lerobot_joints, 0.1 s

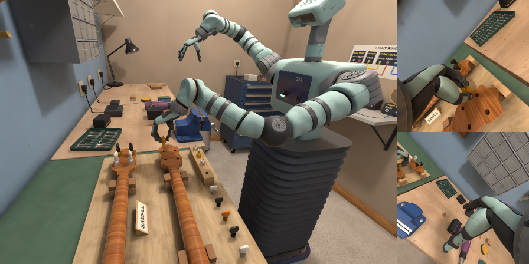R joints 149 93 -123 112 -103 77 -159, 465 -314 358, 0 0 -100, 100 0 0, 81, tips 13 -10 103, 18 89 104, 3 90 105. L joints 68 16 -34 69 54 -100 74, 642 50 110, 0 0 -100, -100 -1 0, 13, tips 13 -26 104, 20 -51 105, 6 -52 105. Torso joints 280. Base. Camera 697 663 423, -26 -87 -42, -96 27 6
{"right_j1.pos": 149.2, "right_j2.pos": 93.3, "right_j3.pos": -123.1, "right_j4.pos": 111.7, "right_j5.pos": -103.3, "right_j6.pos": 77.0, "right_j7.pos": -159.2, "right_grip.pos": 100, "right_thumb_x.pos": 12.6, "right_thumb_y.pos": -10.3, "right_thumb_z.pos": 103.3, "right_index_x.pos": 17.8, "right_index_y.pos": 89.0, "right_index_z.pos": 104.3, "right_middle_x.pos": 3.4, "right_middle_y.pos": 89.6, "right_middle_z.pos": 105.3, "left_j1.pos": 67.6, "left_j2.pos": 16.2, "left_j3.pos": -33.8, "left_j4.pos": 68.5, "left_j5.pos": 53.9, "left_j6.pos": -100.1, "left_j7.pos": 73.7, "left_grip.pos": 16, "left_thumb_x.pos": 12.7, "left_thumb_y.pos": -26.0, "left_thumb_z.pos": 104.2, "left_index_x.pos": 19.7, "left_index_y.pos": -51.4, "left_index_z.pos": 105.0, "left_middle_x.pos": 5.7, "left_middle_y.pos": -52.1, "left_middle_z.pos": 105.0, "t1.pos": 280.0, "forward.pos": 0.0, "left.pos": 0.0, "turn_left.pos": 0.0}

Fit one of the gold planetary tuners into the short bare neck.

{"right_j1.pos": 149.2, "right_j2.pos": 93.3, "right_j3.pos": -123.1, "right_j4.pos": 111.7, "right_j5.pos": -103.3, "right_j6.pos": 77.0, "right_j7.pos": -159.2, "right_grip.pos": 100, "right_thumb_x.pos": 12.6, "right_thumb_y.pos": -10.3, "right_thumb_z.pos": 103.3, "right_index_x.pos": 17.8, "right_index_y.pos": 89.0, "right_index_z.pos": 104.3, "right_middle_x.pos": 3.4, "right_middle_y.pos": 89.6, "right_middle_z.pos": 105.3, "left_j1.pos": 67.3, "left_j2.pos": 16.3, "left_j3.pos": -34.0, "left_j4.pos": 68.6, "left_j5.pos": 53.6, "left_j6.pos": -99.7, "left_j7.pos": 73.6, "left_grip.pos": 0, "left_thumb_x.pos": 13.5, "left_thumb_y.pos": -35.7, "left_thumb_z.pos": 101.6, "left_index_x.pos": 18.9, "left_index_y.pos": -46.9, "left_index_z.pos": 103.7, "left_middle_x.pos": 5.4, "left_middle_y.pos": -47.2, "left_middle_z.pos": 103.1, "t1.pos": 280.0, "forward.pos": 0.0, "left.pos": 0.1, "turn_left.pos": 0.0}
